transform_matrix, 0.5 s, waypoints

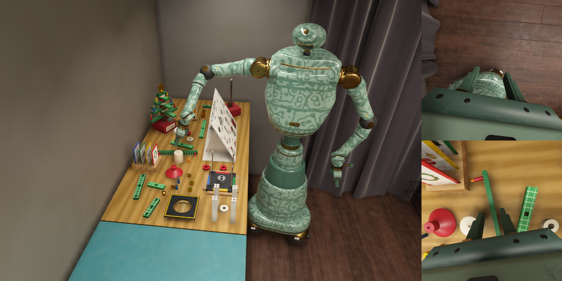R 290 -686 874, 11 -35 -93, -96 -29 -1, 34. L 26 338 581, -4 19 -98, 100 2 -4, 54. Base. Camera 1725 -37 1954, -79 -23 -56, -28 96 0
right matrix: 0.263 -0.958 0.110 0.290 -0.893 -0.285 -0.349 -0.686 0.365 -0.007 -0.931 0.874; gripper: 0.034
left matrix: -0.009 0.999 -0.045 0.026 0.981 0.017 0.193 0.338 0.193 -0.042 -0.980 0.581; gripper: 0.054
base: 0.000 0.000 0.000

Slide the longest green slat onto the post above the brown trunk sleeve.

right matrix: 0.257 -0.959 0.123 0.295 -0.878 -0.285 -0.385 -0.707 0.404 -0.009 -0.915 0.845
left matrix: -0.009 0.999 -0.045 0.026 0.981 0.017 0.193 0.338 0.193 -0.042 -0.980 0.580
